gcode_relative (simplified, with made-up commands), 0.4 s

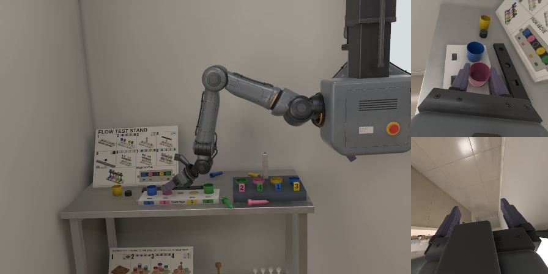R 214 -22 146, -11 -57 -81, 98 -18 0, 94. L 201 783 51, 28 80 -53, 94 -33 0, 43. Camera -1440 618 606, 98 -1 -20, -2 -100 -5

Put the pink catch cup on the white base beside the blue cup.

T2 G91 G1 X0.2 Y-0.6 Z-5.1 A0.2 B0.0 C0.0 S37.4
